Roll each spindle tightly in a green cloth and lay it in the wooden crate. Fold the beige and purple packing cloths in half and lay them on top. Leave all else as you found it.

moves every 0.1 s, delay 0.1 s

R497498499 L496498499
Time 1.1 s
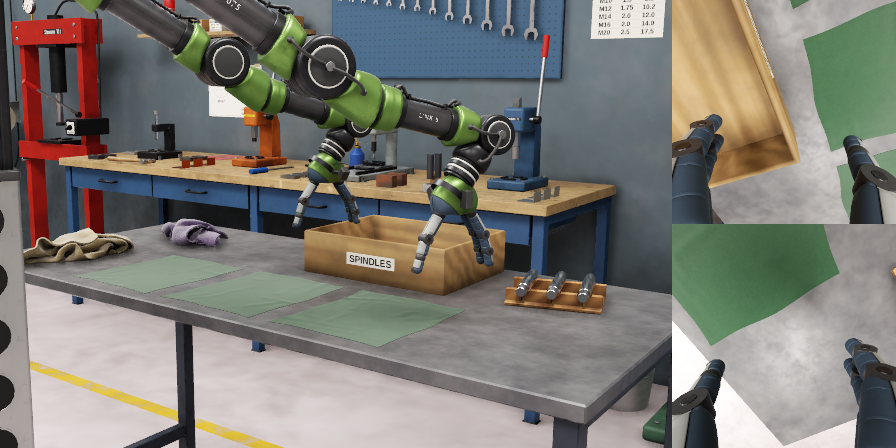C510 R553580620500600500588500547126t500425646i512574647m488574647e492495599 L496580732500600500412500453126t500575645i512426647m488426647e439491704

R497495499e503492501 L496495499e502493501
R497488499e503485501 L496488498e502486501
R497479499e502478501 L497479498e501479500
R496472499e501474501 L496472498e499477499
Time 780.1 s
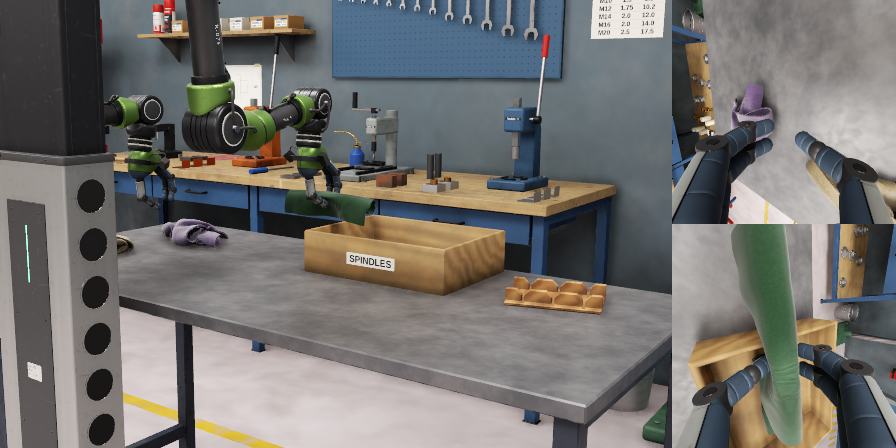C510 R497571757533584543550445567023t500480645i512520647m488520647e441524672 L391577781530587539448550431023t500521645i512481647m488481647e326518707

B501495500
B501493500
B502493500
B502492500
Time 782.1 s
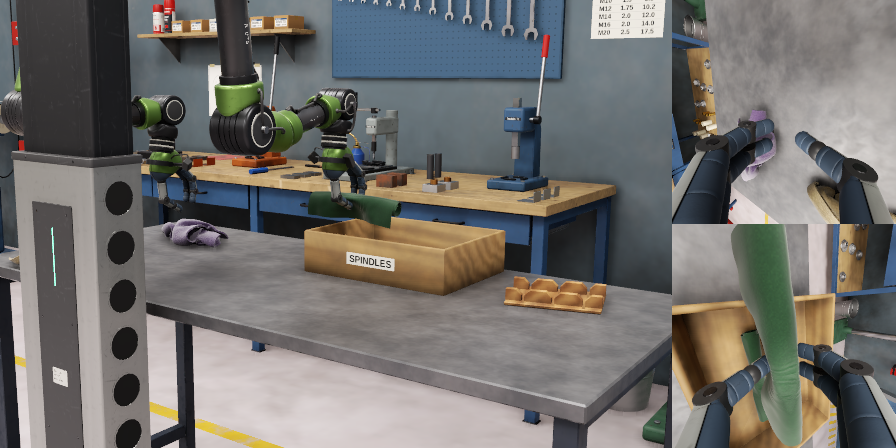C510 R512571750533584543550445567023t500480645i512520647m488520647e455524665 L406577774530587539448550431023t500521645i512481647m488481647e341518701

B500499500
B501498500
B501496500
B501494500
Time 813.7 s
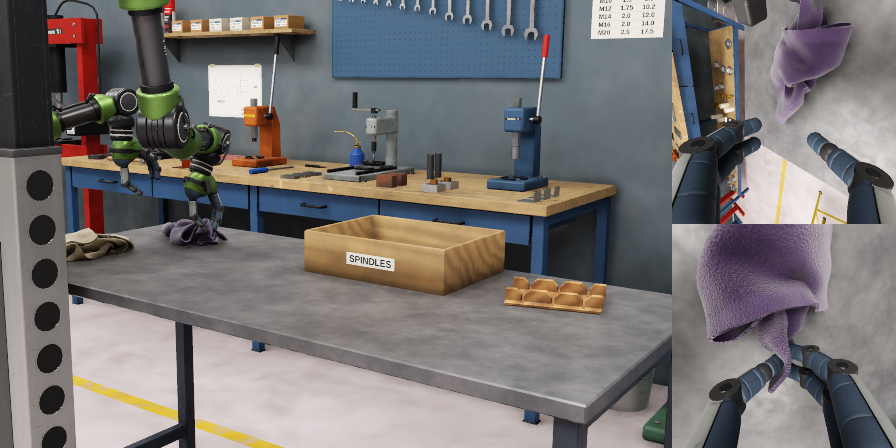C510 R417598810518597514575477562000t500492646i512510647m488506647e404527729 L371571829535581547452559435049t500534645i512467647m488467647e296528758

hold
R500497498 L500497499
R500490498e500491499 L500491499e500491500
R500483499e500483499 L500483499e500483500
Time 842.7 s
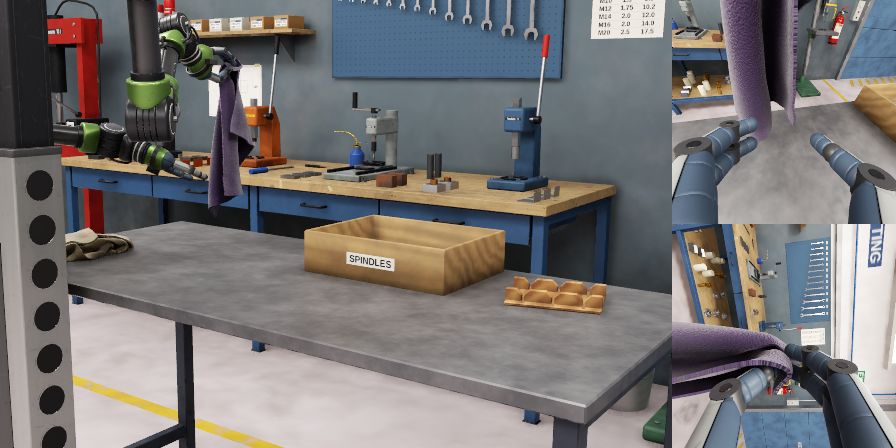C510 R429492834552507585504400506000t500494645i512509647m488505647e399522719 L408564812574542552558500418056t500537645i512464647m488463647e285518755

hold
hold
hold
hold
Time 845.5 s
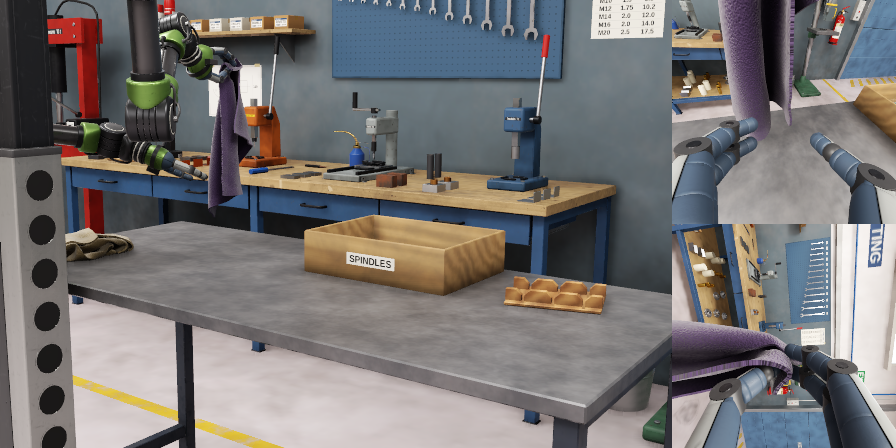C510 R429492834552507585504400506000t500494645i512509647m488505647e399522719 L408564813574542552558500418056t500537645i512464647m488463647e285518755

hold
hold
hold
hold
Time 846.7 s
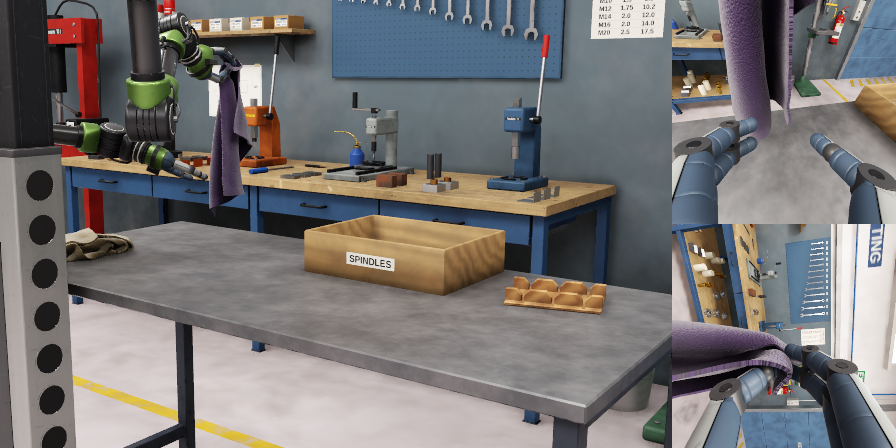C510 R429492834552507585504400506000t500494645i512509647m488505647e399522719 L408564813574542552558500418056t500537645i512464647m488463647e285518755

hold
hold
hold
hold
hold
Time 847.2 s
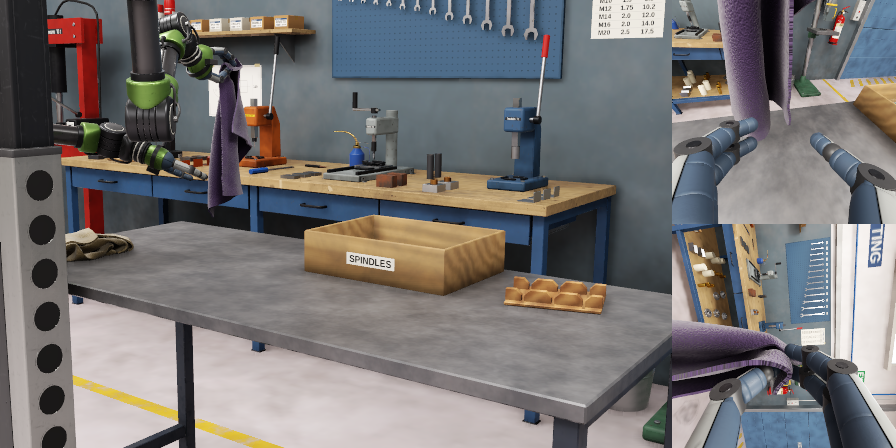C510 R429492834552507585504400506000t500494645i512509647m488505647e399522719 L408564813574542552558500418056t500537645i512464647m488463647e285518755

hold
hold
hold
hold
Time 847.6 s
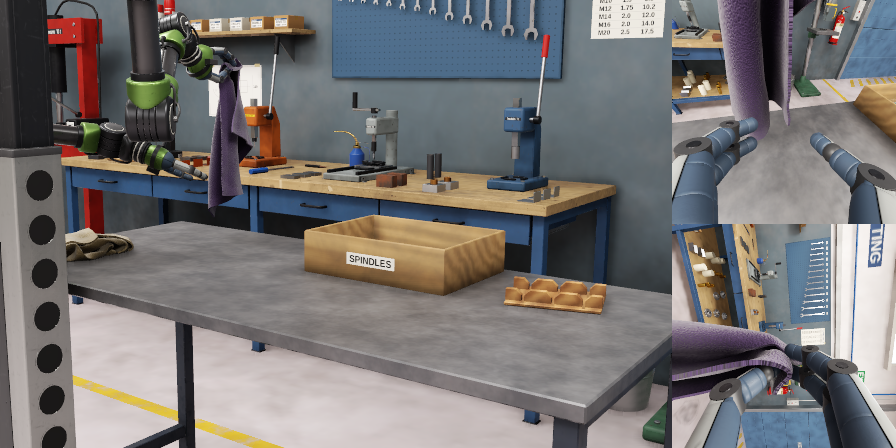C510 R429492834552507585504400506000t500494645i512509647m488505647e399522719 L408564813574542552558500418056t500537645i512464647m488463647e285518755

L503501499500499500500t500495500i500505500m500505500
L507502500501498499500
L513504502501496499500i500505500m500505500
L517505503501495499500t500499500i500501500m500501500
L521506505500493499500t500492499i500507499m500506499
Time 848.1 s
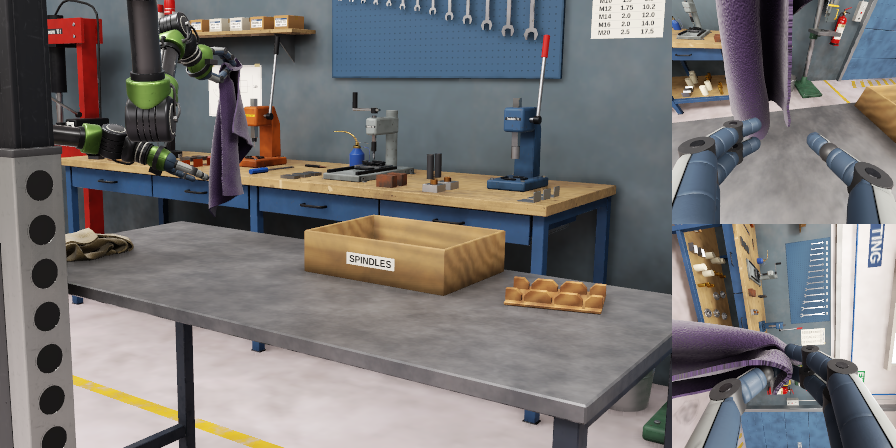C510 R429492834552507585504400506000t500494645i512509647m488505647e399522719 L410565813573542554559500419048t500533645i512468647m488467647e286519756

L524508505500493500500t500497500i500503500m500503500
L525508507501492499500t500490498i500508498m500508498
L525509508501493500500t500501500i500499500m500500501
L523510511t500502501
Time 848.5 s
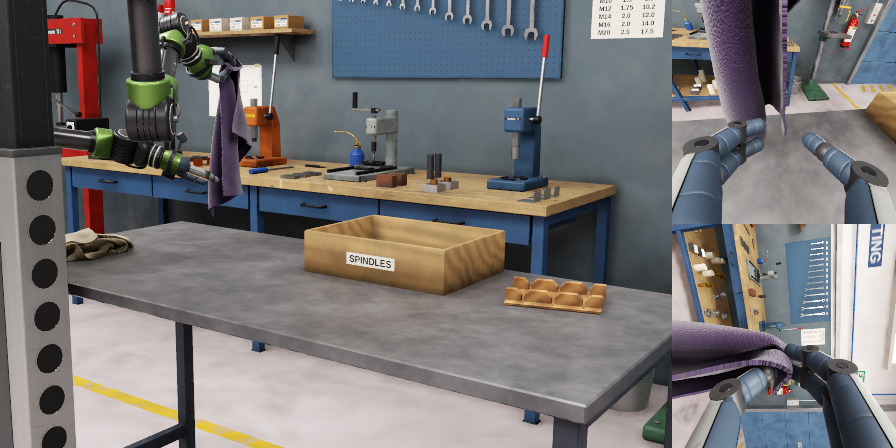C510 R429492834552507585504400506000t500494645i512509647m488505647e399522719 L417567815569541560565500424039t500528645i512472646m488472646e291521762

L521510513500498500500i500497501
L519510514m500499500
L516509514
L513508511
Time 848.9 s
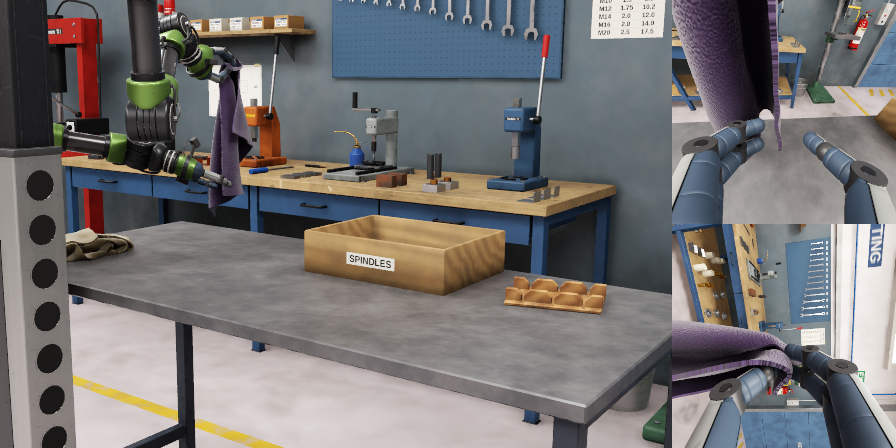C510 R429492834552507585504400506000t500494645i512509647m488505647e399522719 L424570820567540563568500427041t500530646i512471647m488471647e299522765

L510505508
L506503505
hold
hold
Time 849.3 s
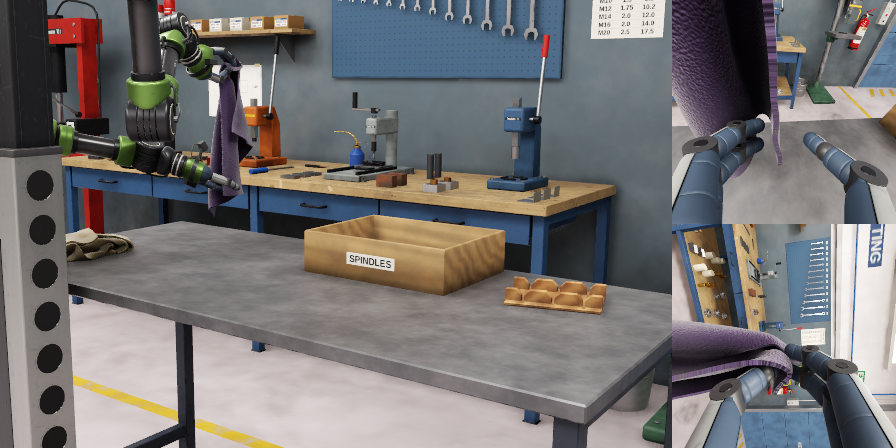C510 R429492834552507585504400506000t500494645i512509647m488505647e399522719 L428573823567541562568500427042t500530646i512471647m488471647e304523767

hold
hold
hold
hold
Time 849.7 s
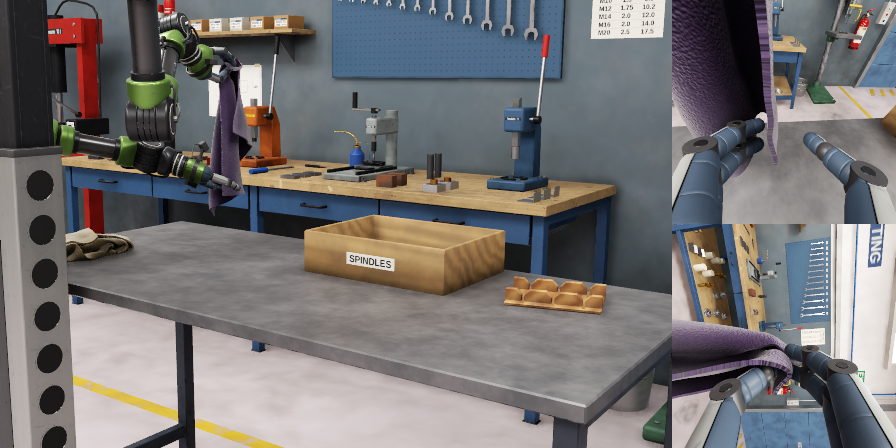C510 R429492834552507585504400506000t500494645i512509647m488505647e399522718 L428573823567541562568500427042t500530646i512471647m488471647e304523768

hold
hold
hold
hold
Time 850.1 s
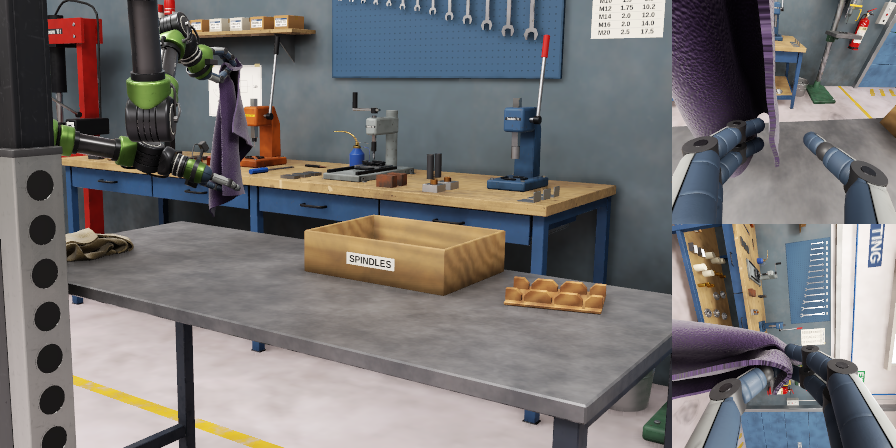C510 R429492834552507585504400506000t500494645i512509647m488505647e399522718 L429573823567541562568500427042t500530646i512471647m488471647e304523768

hold
hold
Lt500499500i500501500m500501500
L499499499t500495500i500505500m500505500
L498499500
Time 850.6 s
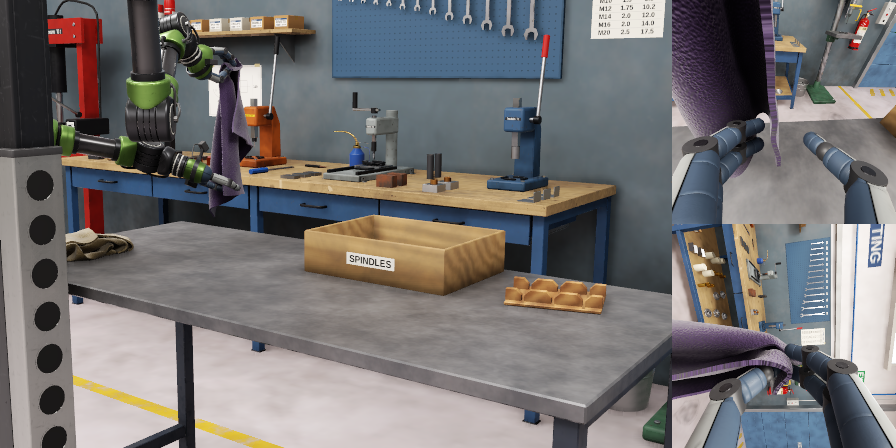C510 R429492834552507585504400506000t500494645i512509647m488505647e399522719 L429573823567541562568500427042t500530646i512471647m488471647e304523768

Lt500495500i500505500m500505500
L497500500t500495500i500505500m500505500
L498500500t500495500i500505500m500505500
L497500500t500495500i500505500m500505500
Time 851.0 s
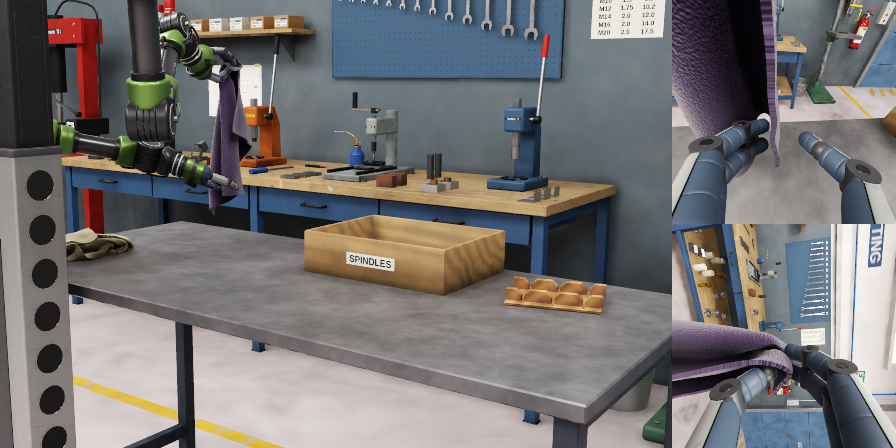C510 R429492834552507585504400506000t500494645i512509647m488505647e399522719 L428573823567541562568500427030t500524646i512477647m488477647e304523767

L498499501t500495500i500505500m500505500
L498499500t500495500i500505500m500505500
L498499500t500495500i500505500m500505500
L498499500t500495500i500505500m500505500
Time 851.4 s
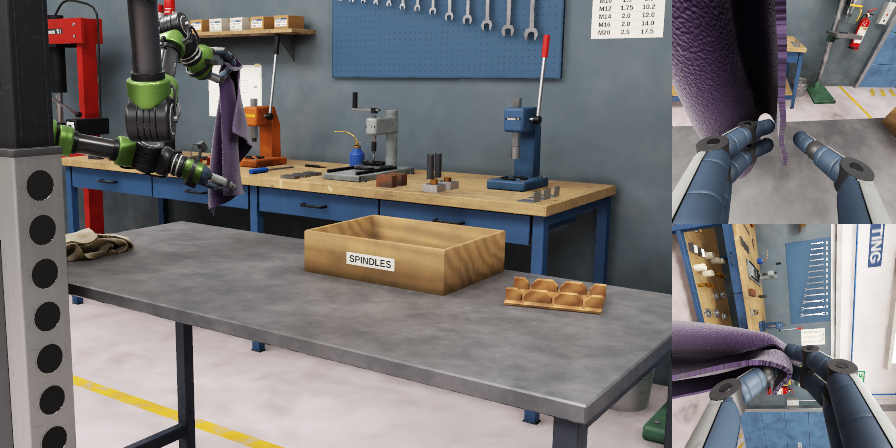C510 R429492834552507585504400506000t500494645i512509647m488505647e399522719 L427573824567541562568500427018t500518646i512482647m488482647e304523767

L497499501t500495500i500505500m500505500
Lt500495500i500505500m500505500
Lt500494500i500505500m500505500
Lt500494500i500505500m500505500
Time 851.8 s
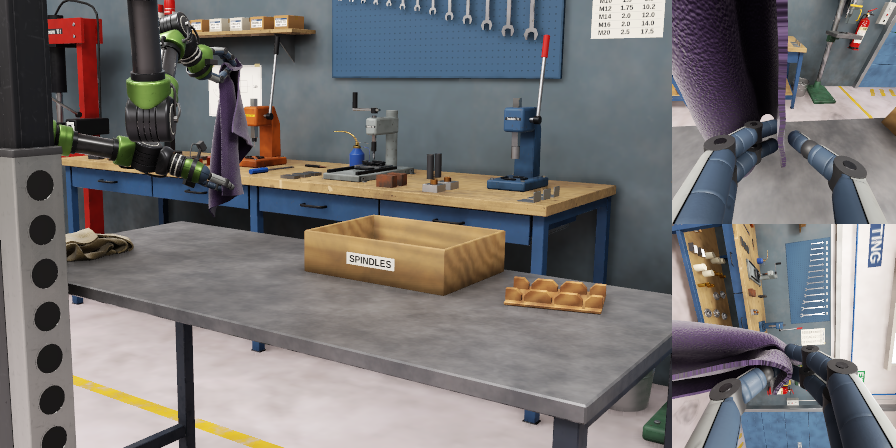C510 R429492834552507585504400506000t500494645i512509647m488505647e399522719 L427573824567541562568500427007t500512646i512488647m488488647e303523767

Lt500494500i500505500m500506500
Lt500494500i500506500m500506500
Lt500497499i500507499m500507499
Li500508498m500509498
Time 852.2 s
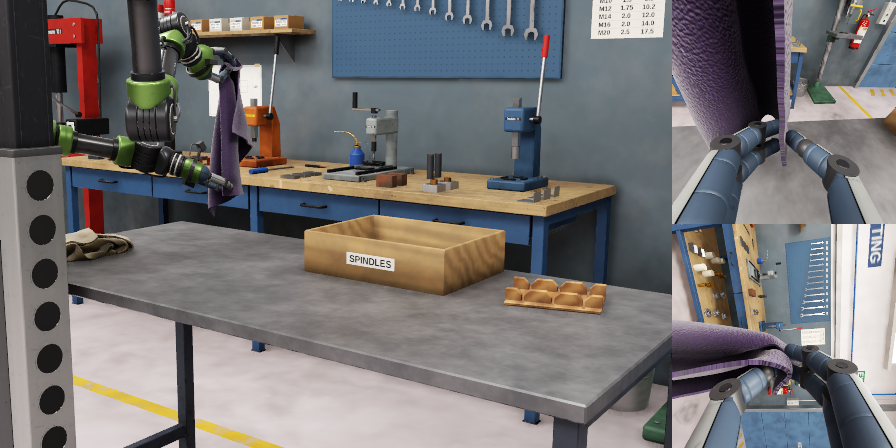C510 R429492834552507585504400506000t500494645i512509647m488505647e399522719 L427573824567541562568500427002t500509647i512490648m488491648e303523767

Lt500494498i500505498m500505498
Lt500485494i500510496m500510496
Lt500477489i500515492m500515492
Lt500473485i500520490m500520490
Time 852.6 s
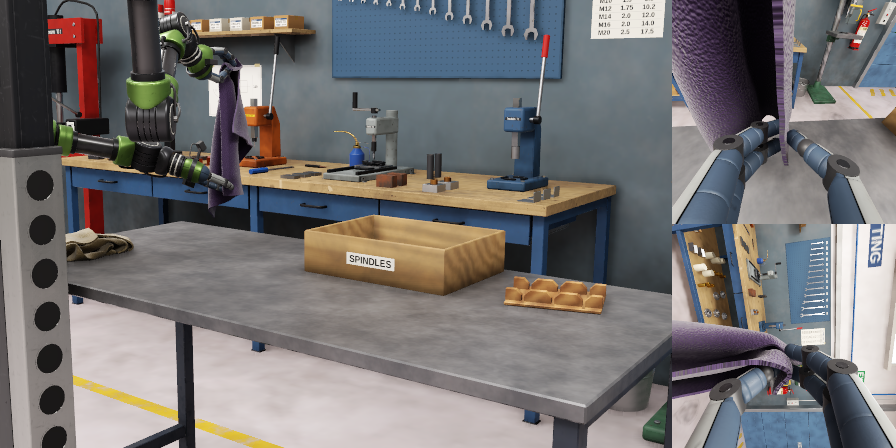C510 R429492834552507585504400506000t500494645i512509647m488505647e399522718 L427573824567541562568500427001t500510648i512492648m488492648e303523767

hold
Lm500520490
hold
hold
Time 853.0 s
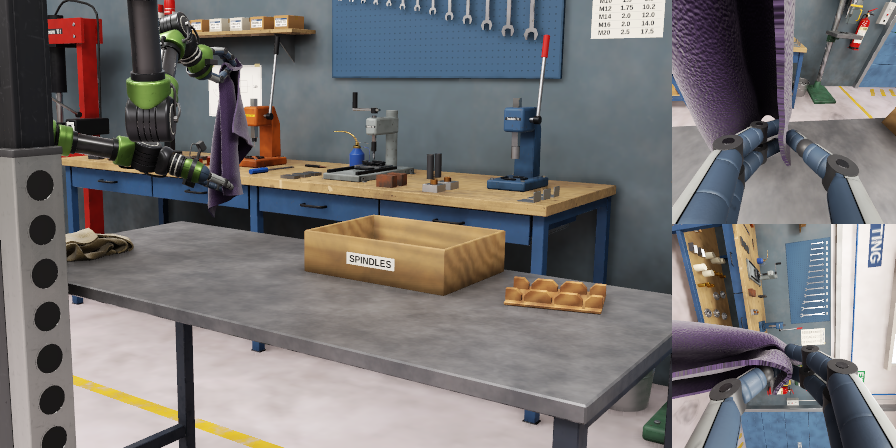C510 R429492834552507585504400506000t500494645i512509647m488505647e399522718 L427573824567541562568500427000t500509647i512491648m488492648e303523767

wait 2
R502500499 L500498498501501500500
R504502500499499500500 L500496496502502501500
R508504500498498501500 L500492494503504502500
R510506500496497501500 L500490493505506504500
R513508500496496501500 L500488492506507505500
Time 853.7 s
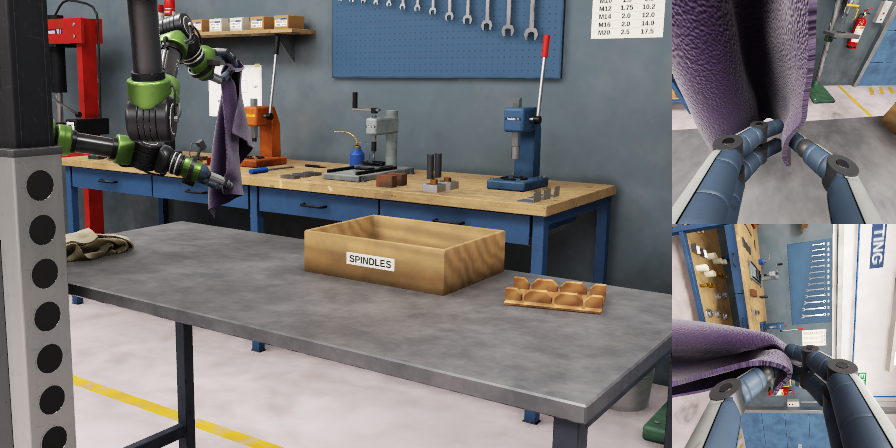C510 R430493834551508585504400507000t500494645i512509647m488505647e400522719 L427571823568540562566503425000t500509647i512491648m488492648e303523767

R515509500495495501500 L498488493507508507500
R517510500495495502500 L497489493507507508500
R518510500495495502500 L495489495507507508500
R518510499496495502500 L493490497507506509500
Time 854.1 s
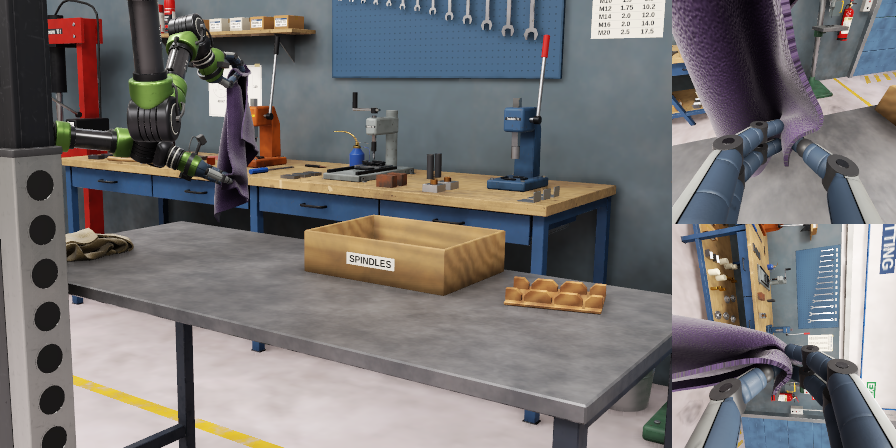C510 R435496835547514587505401513000t500494645i512509647m488505647e401522719 L427568821570541559559513421000t500509647i512491648m488493648e302523766

R518510498496495502500 L491491499508505509500
R518509497496494502500 L489491501508503510500
R518508497496494502500 L488491502508502511500
R518508497496493502500 L486491505508501511500
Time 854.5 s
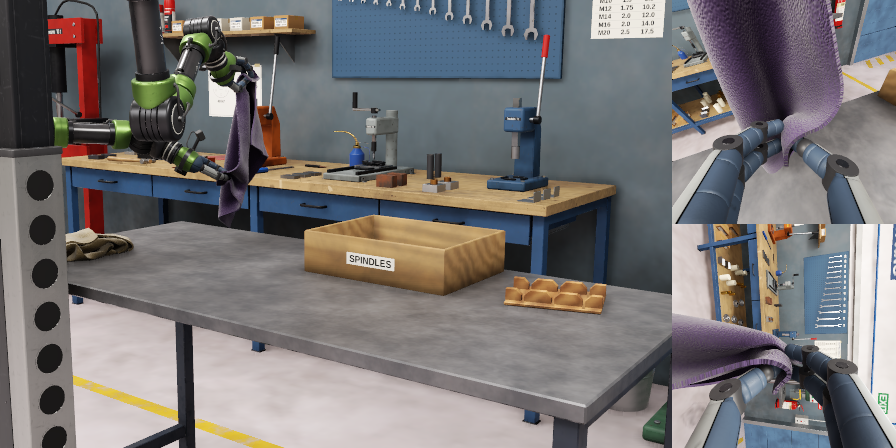C510 R441499835542518589506402517000t500494645i512509647m488505647e403522720 L424565821569543558554524419000t500509647i512491648m488493648e300523765

R517509497497493502500 L484491507508499511500
R516511497496493502500 L482491510509498511500
R515512498496494502500 L481490511509497512500
R512514500496494501500 L479489513509496512500
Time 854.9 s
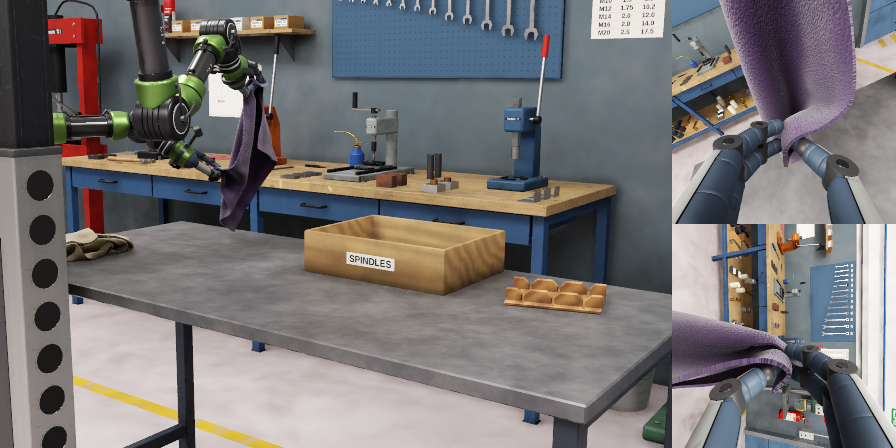C510 R447503834533524591507403523000t500494645i512509647m488505647e405522720 L419562824563546563549540423000t500509647i512491648m488493648e298522764

R510516501496495501500 L477487515509495512500
R508518502495495501500 L476486516509493511500i500520490
R507518502495496500500 L475485517509492511500
R506518502495496500500 L475485517509492510500
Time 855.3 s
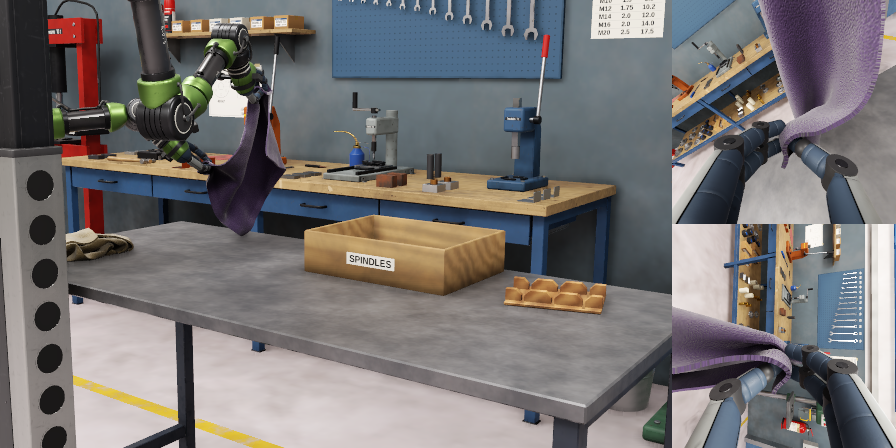C510 R450509835527528592506404528000t500494645i512509647m488505647e407522721 L411558829553547571547554430000t500507646i512493647m488493647e296522763

R506518502495496500500 L475484517509492510500
R505518502495495501500 L475484515508493511500
R505518502495495501500 L477484513508494513500
R506518501495495500500 L480486509507496515500
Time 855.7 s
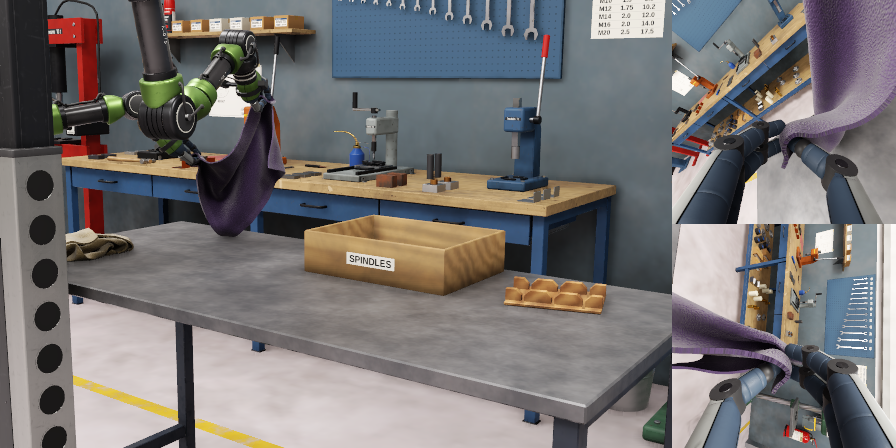C510 R452515836522534591505406533000t500494645i512509647m488505647e408521722 L403554835541545579545565439000t500507646i512493647m488493647e295522763

R506518501495496500500 L483488506506499517500
R505518501495495501500 L484488503505500517500
R505519500495495501500 L484489502504500517500
R505519500496495501500 L483488502503499517500
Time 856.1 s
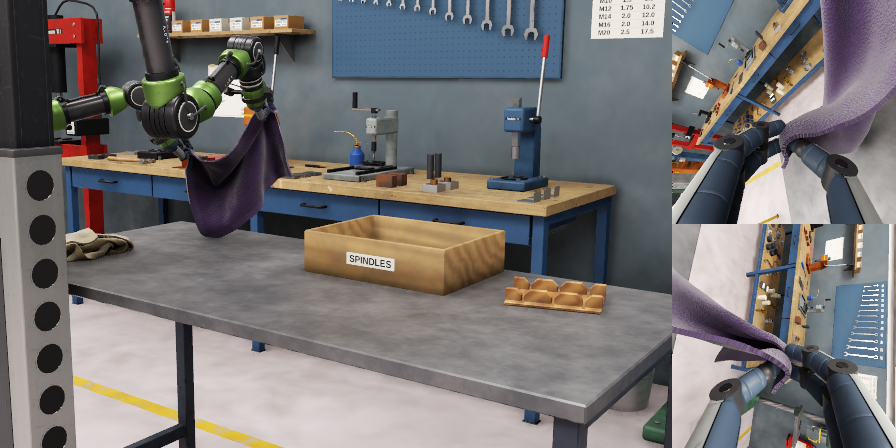C510 R454521837518538591504408538000t500494645i512510647m488505647e409521724 L398550837533546583535575444000t500507646i512493647m488493647e296522763

R505519499496495501500 L482487502503499517500
R505518499496495501500 L481486502503498517500
R505518499496495501500 L480485501503498517500
R505519498495495501500 L479485501502497517500
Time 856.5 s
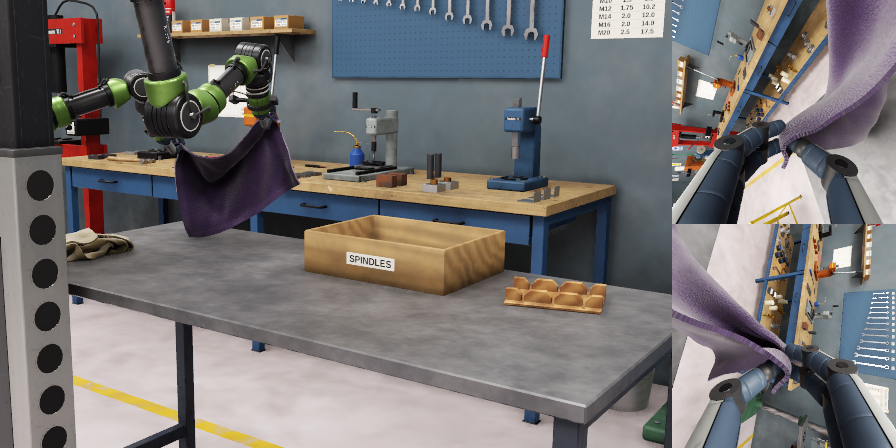C510 R456528837512543589503410543000t500494645i512510647m488505647e410520724 L391546838522549585519583448000t500507646i512493647m488493647e299522765

R505519498496495502500 L478484500502497516500
R504518497496496502500 L478484500501496515500
R504516497497496502500 L479485499501496513500
R503512497497496501500 L482487499501496511500
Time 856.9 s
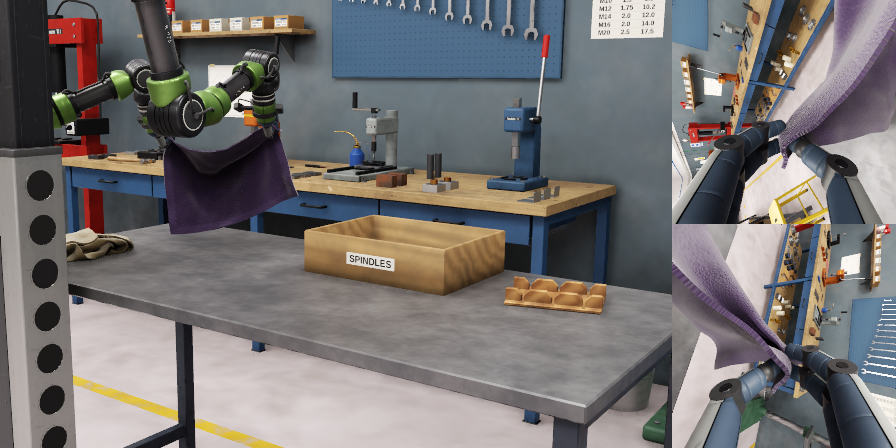C510 R457534836506547588502412547000t500494645i512510647m488505647e412520725 L384541839510550586505586450000t500507646i512493647m488493647e301523766

R502509498 L486490498501497508500
R501505498 L491493498500498505500
R500502499499499500500
L498498499500499501500
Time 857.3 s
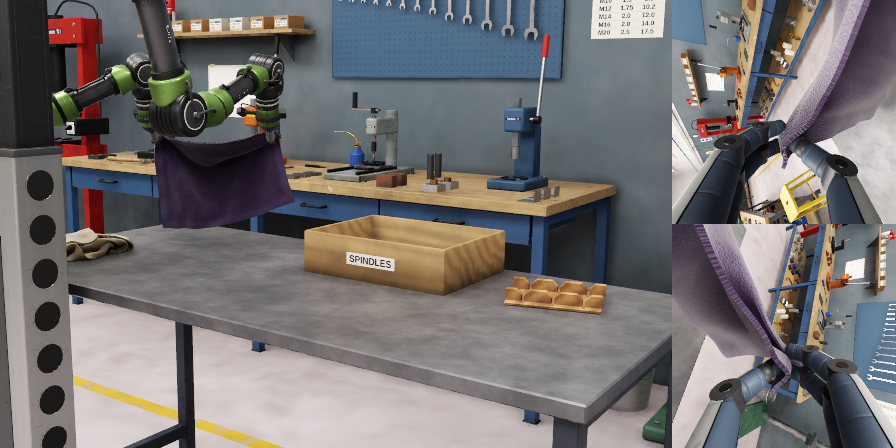C510 R458538836503549587501413549000t500494645i512510647m488506647e413520726 L380538838503550587499587450000t500507646i512493647m488493647e303523767

hold
hold
hold
hold
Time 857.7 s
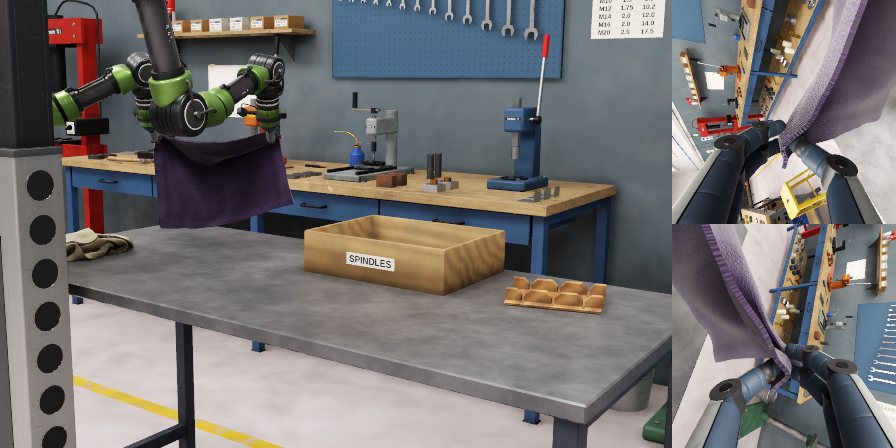C510 R458538836503550587501413550000t500494645i512510647m488506647e413520726 L379538838502550587499587450000t500507646i512493647m488493647e303523767

hold
hold
hold
hold
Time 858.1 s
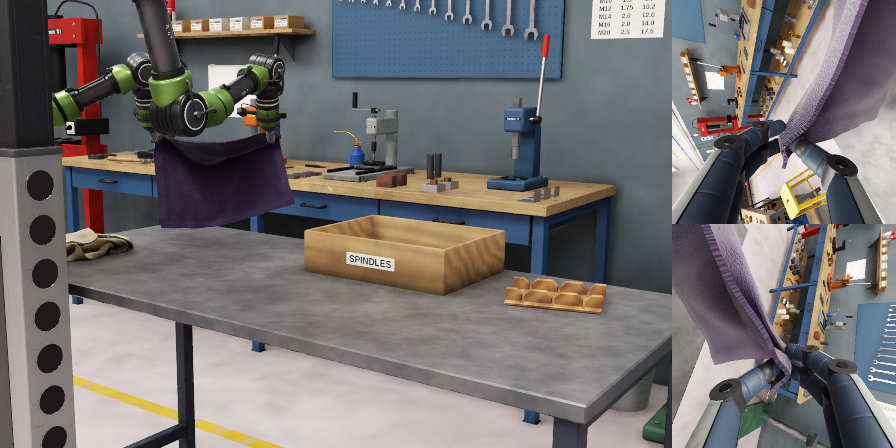C510 R458538836503550587501413550000t500494645i512510647m488506647e413520726 L380538838502550587499587450000t500507646i512493647m488493647e303523767

hold
hold
hold
hold
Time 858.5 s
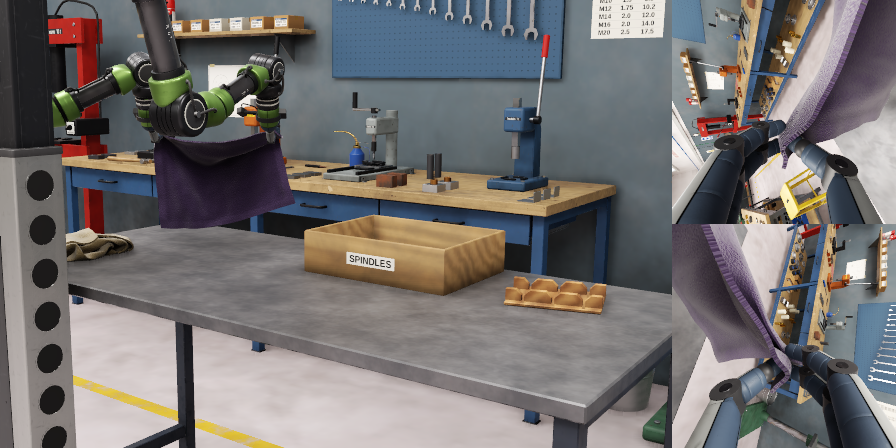C510 R458538836503550587501413550000t500494645i512510647m488506647e413520726 L380538838502550587499587450000t500507646i512493647m488493647e303523767

hold
hold
hold
hold
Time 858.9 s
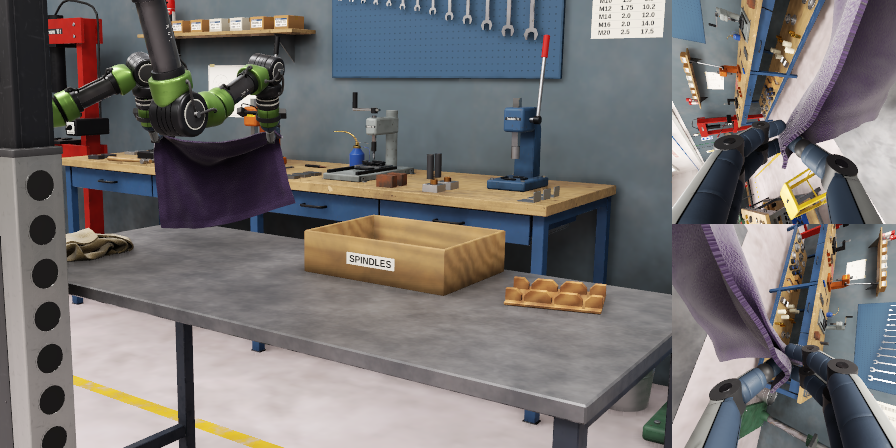C510 R458538836503550587501413550000t500494645i512510647m488506647e413520726 L380538838502550587499587450000t500507646i512493647m488493647e303523767

hold
hold
hold
hold
